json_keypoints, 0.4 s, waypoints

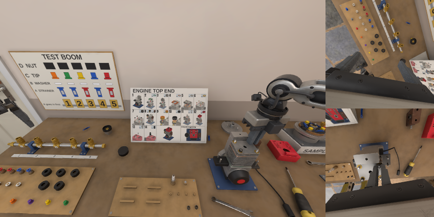R 383 -385 197, 0 0 -100, -4 -100 0, 9. L 410 361 312, 28 11 -96, 66 -74 10, 110. Base. Camera 128 -14 543, 82 -13 -55, -16 -99 0
{"right": {"points": [382.7, -384.5, 317.4, 383.6, -370.4, 197.3, 382.4, -399.7, 197.5]}, "left": {"points": [377.1, 348.3, 426.5, 452.9, 313.1, 318.6, 367.3, 409.9, 305.1]}, "base": [0.0, 0.0, 0.000]}

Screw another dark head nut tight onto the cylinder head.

{"right": {"points": [383.2, -384.3, 317.4, 385.0, -374.7, 197.4, 381.9, -394.7, 197.5]}, "left": {"points": [376.8, 348.5, 426.0, 452.6, 313.2, 318.1, 366.9, 410.1, 304.6]}, "base": [-0.6, 0.0, 0.000]}
